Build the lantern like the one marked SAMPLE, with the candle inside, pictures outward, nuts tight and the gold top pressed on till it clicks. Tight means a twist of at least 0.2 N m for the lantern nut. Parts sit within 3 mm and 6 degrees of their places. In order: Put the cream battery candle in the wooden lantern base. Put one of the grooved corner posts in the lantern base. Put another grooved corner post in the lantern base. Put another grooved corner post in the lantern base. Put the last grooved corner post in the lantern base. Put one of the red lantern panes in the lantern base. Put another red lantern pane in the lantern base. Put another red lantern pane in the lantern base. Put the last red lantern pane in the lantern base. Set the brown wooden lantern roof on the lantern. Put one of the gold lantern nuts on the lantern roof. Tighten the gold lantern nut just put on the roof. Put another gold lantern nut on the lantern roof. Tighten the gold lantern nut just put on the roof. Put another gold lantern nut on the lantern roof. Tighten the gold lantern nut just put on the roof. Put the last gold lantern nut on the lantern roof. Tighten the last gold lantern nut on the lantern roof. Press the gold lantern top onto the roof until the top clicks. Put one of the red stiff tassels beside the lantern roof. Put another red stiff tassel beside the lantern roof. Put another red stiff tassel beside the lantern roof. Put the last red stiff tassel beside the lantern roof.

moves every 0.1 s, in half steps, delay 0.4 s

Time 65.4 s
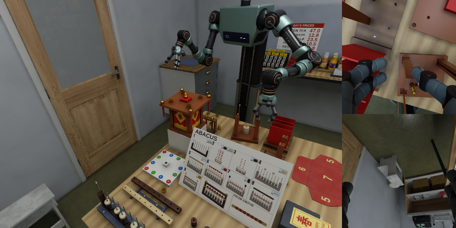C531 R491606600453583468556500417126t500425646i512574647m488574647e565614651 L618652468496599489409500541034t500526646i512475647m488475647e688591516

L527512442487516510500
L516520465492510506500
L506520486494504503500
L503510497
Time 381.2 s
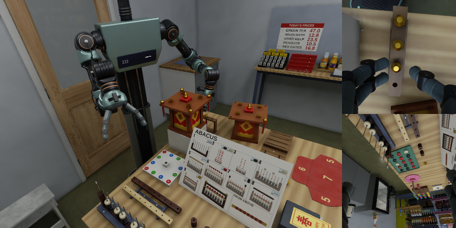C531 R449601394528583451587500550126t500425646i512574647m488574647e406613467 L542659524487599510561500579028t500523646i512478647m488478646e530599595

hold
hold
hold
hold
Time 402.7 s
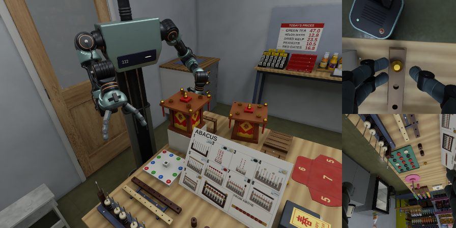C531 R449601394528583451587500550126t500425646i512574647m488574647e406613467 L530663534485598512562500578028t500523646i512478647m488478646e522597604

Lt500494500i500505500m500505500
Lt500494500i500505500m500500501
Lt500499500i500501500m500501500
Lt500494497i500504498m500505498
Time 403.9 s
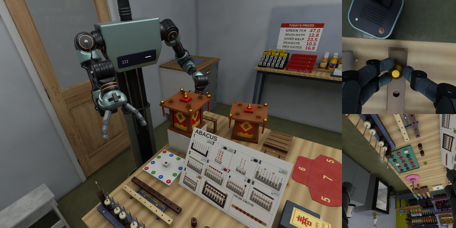C531 R449601394528583451587500550126t500425646i512574647m488574647e406613467 L530668533485598512562500578012t500513645i512485647m488483647e518600603

L499434501
L508442497500502500500
L527456493501504501500t500490496m500509497
L555464487504508501500
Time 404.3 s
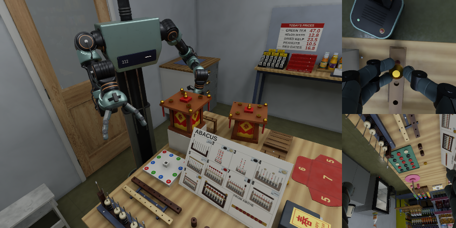C531 R449601394528582451587500550126t500425646i512574647m488574647e406613467 L530658533485598512562500578012t500513645i512486646m488484647e528593605

L588466480506512503500
L609466476504516504500
L620462479503516503500
L623458488501516501500
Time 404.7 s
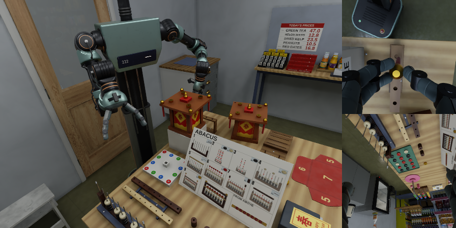C531 R449601394528582451587500550126t500425646i512574647m488574647e406613467 L532646533485598512563500577012t500514645i512486646m488484647e546577604

L622456495501514501500
L620456502499514501500
L617458504496512501500
L609460510493510499500t500489495i500508497m500510496
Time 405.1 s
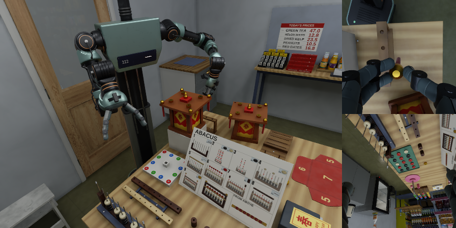C531 R449601394528583451587500550126t500425646i512574647m488574647e406613467 L554639528484597517571499571012t500513645i512486646m488484647e557567596

L586470513493510499500t500488495i500509497m500511496
L566480513494508497500
L540498509496504496500t500488495
L516506504
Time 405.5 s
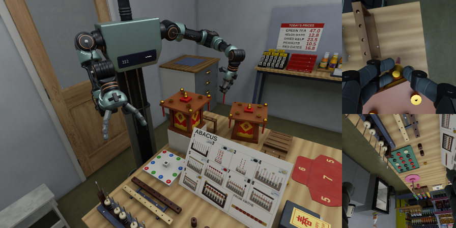C531 R449601394528582451587500550126t500425646i512574647m488574647e406613467 L581630528484597518577501563012t500513645i512486646m488484647e561564591

L501504504
hold
hold
hold
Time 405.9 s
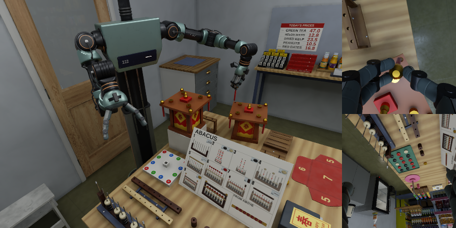C531 R449601394528583451587500550126t500425646i512574647m488574647e406613467 L596627530486598514580503559011t500513645i512486646m488484647e562563589

hold
hold
hold
L494496503
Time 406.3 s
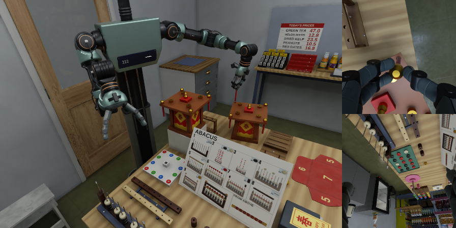C531 R449601394528583451587500550126t500425646i512574647m488574647e406613467 L596628530487598514580502559011t500513645i512486646m488484647e562563589

hold
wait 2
L497504503497500503500
L499510504
L499518504497502503500
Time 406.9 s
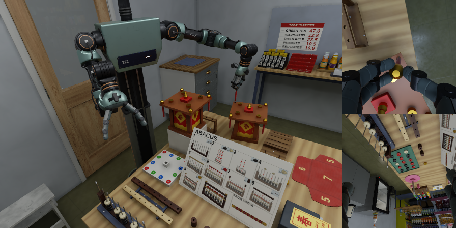C531 R449601394528583451587500550126t500425646i512574647m488574647e406613467 L596628530487598514580502559011t500513645i512486646m488484647e562562590

L496522501
L496534501
L496546501
L496560501
L496566501
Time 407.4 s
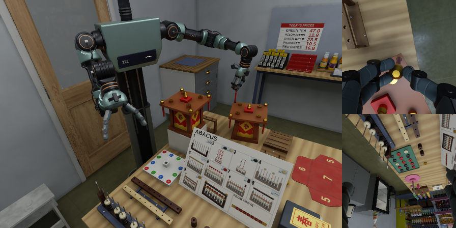C531 R449601394528583451587500550126t500425646i512574647m488574647e406613467 L597630530485598513581505559011t500513645i512486646m488484647e562564590

L496556501
L497538500
L499524501
L497518503
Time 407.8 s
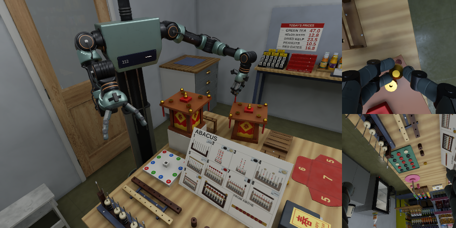C531 R449601394528583451587500550126t500425646i512574647m488574647e406613467 L596642530485598512581505559011t500513645i512486646m488484647e557577586

L496508501
hold
hold
hold
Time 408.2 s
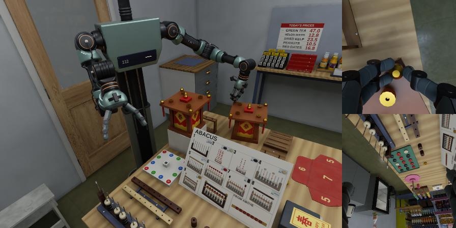C531 R449601394528583451587500550126t500425646i512574647m488574647e406613467 L597650530485598512581505559011t500513645i512486646m488484647e555583584

hold
hold
L499496501
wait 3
Lt500494498i500505498m500506498
L496496501t500501500i500501500m500501500
Lt500501500i500498500m500498500
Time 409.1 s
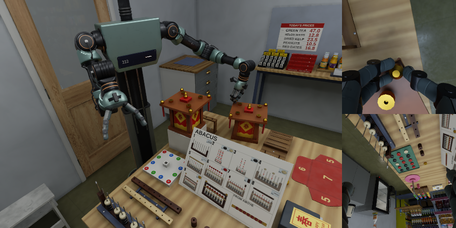C531 R449601394528583451587500550126t500425646i512574647m488574647e406613467 L597651530485598512581505559011t500513645i512486646m488484647e555583584

Lt500502500i500497500m500497500
Lt500503500i500496500m500496500
hold
Lt500503500m500499500
L497496500m500501500
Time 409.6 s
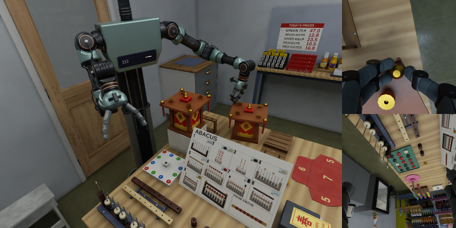C531 R449601394528583451587500550126t500425646i512574647m488574647e406613467 L597651530485598512581505559015t500516646i512484647m488482647e555583584

L497486500t500502500
L497466500
L504438501t500508500i500492500m500493500
L516410501t500514500i500486500m500486500
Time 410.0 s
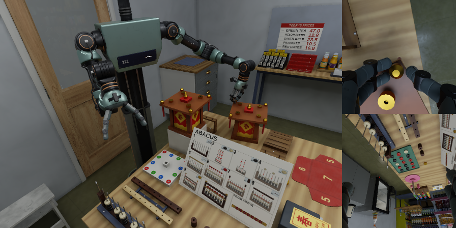C531 R449601394528583451587500550126t500425646i512574647m488574647e406613467 L597651530485598512581505559021t500519646i512482647m488480647e555583584

L523398500i500487500
L525400500
L523418500
L516440501
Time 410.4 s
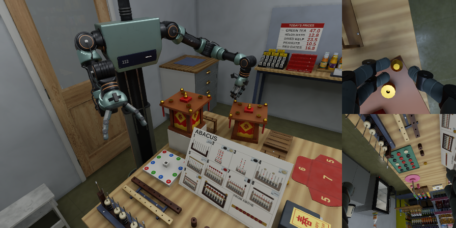C531 R449601394528583451587500550126t500425646i512574647m488574647e406613467 L598642530485598513581505559029t500524646i512478647m488478647e557578586

L507464501
hold
L496496501
hold
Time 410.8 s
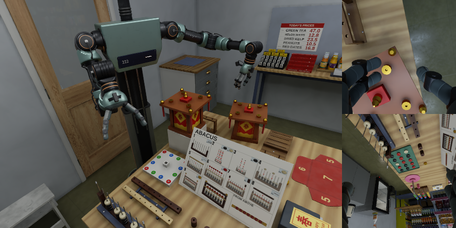C531 R449601394528583451587500550126t500425646i512574647m488574647e406613467 L603624530485598512581505559049t500534646i512467647m488467647e562567586

hold
hold
hold
hold
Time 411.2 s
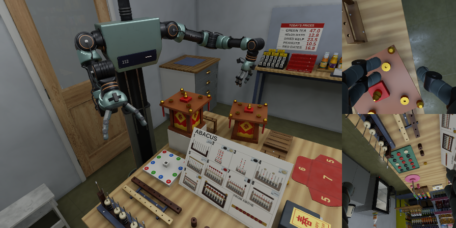C531 R449601394528583451587500550126t500425646i512574647m488574647e406613467 L604621530485598512581505559050t500534646i512467647m488467647e563565585

hold
hold
hold
hold
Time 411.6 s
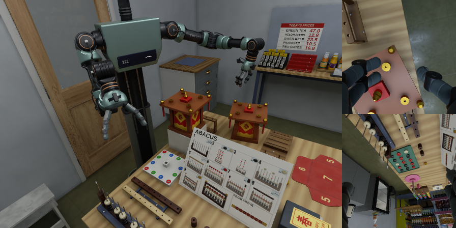C531 R449601394528583451587500550126t500425646i512574647m488574647e406613467 L604621530485598512581505559050t500534646i512467647m488467647e563566585

hold
hold
hold
hold
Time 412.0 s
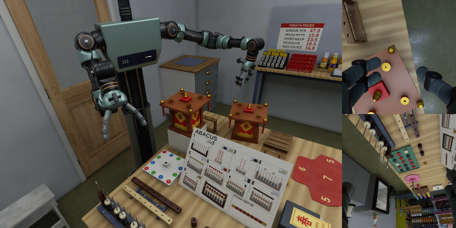C531 R449601394528583451587500550126t500425646i512574647m488574647e406613467 L604621530485598512581505559050t500534646i512467647m488467647e563566585

done
